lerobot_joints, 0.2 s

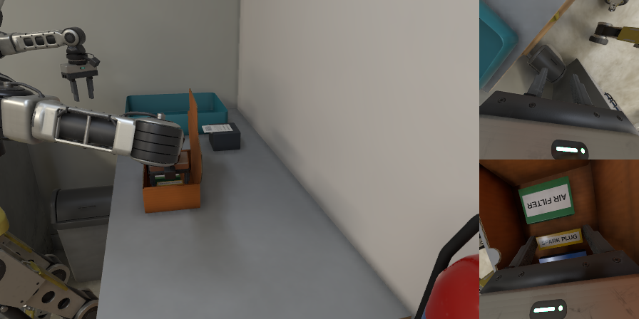R joints 80 63 -103 112 77 -48 -2, 431 -214 22, 24 31 -92, 80 -60 0, 89. L joints 101 56 -90 105 99 -97 -41, 430 252 210, 0 0 -100, -100 1 0, 45. Torso joints 391. Base. Camera -160 -968 562, 70 57 -43, 64 -77 3
{"right_j1.pos": 79.7, "right_j2.pos": 63.3, "right_j3.pos": -103.5, "right_j4.pos": 112.1, "right_j5.pos": 77.0, "right_j6.pos": -47.7, "right_j7.pos": -1.7, "right_grip.pos": 81, "left_j1.pos": 101.0, "left_j2.pos": 55.8, "left_j3.pos": -90.0, "left_j4.pos": 104.7, "left_j5.pos": 98.7, "left_j6.pos": -97.2, "left_j7.pos": -41.1, "left_grip.pos": 41, "t1.pos": 390.6, "forward.pos": 0.0, "left.pos": 0.0, "turn_left.pos": 0.0}

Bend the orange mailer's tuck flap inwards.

{"right_j1.pos": 82.3, "right_j2.pos": 64.7, "right_j3.pos": -101.7, "right_j4.pos": 114.3, "right_j5.pos": 79.6, "right_j6.pos": -51.2, "right_j7.pos": -2.0, "right_grip.pos": 81, "left_j1.pos": 101.0, "left_j2.pos": 55.8, "left_j3.pos": -89.9, "left_j4.pos": 104.7, "left_j5.pos": 98.7, "left_j6.pos": -97.2, "left_j7.pos": -41.1, "left_grip.pos": 41, "t1.pos": 390.5, "forward.pos": 0.0, "left.pos": 0.0, "turn_left.pos": 0.0}
